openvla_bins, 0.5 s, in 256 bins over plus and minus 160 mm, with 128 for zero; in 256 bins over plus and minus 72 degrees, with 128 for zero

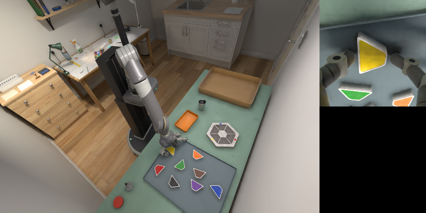R 80 295 1000, 27 71 65, 72 -59 36, 57, tips 0 -41 175, 30 123 159, 0 39 178, -30 123 159. Base. Camera 987, -15 -64 -76

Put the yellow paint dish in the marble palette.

127 127 128 128 128 128 47 128 135 128 128 122 134 128 118 127 128 122 133 128 128 128
